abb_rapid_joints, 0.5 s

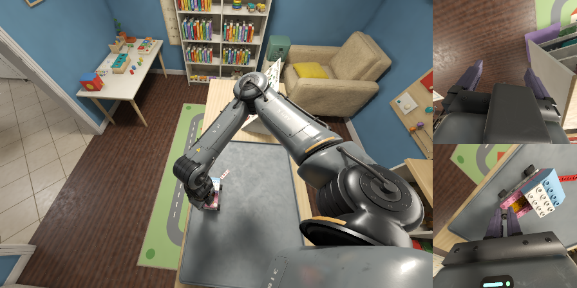R joints 84 36 -111 123 -71 -17 -4, 334 -156 135, 0 0 -100, -3 -100 0, 14. L joints -12 109 -51 105 -25 5 101, 207 611 98, 0 0 -100, 0 -100 0, 94. Torso joints 562. Base. Head -55 58. Camera 200 -56 832, 31 -44 -85, -82 -58 0
T_ROB_R: MoveAbsJ [84.2,36.4,-111.3,122.6,-71.4,-17.0,-3.8], vmax, fine, tool0;
T_ROB_R: g_MoveTo 14.2;
T_ROB_L: MoveAbsJ [-12.2,109.1,-50.7,105.1,-25.1,5.0,100.9], vmax, fine, tool0;
T_ROB_L: g_MoveTo 94.0;
Set_torso [562.5];
Set_base [0.0,0.0,0.0];
Set_head [-54.9,57.7];

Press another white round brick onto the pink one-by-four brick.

T_ROB_R: MoveAbsJ [83.1,36.0,-111.7,121.8,-70.6,-17.9,-4.1], vmax, fine, tool0;
T_ROB_R: g_MoveTo 0.2;
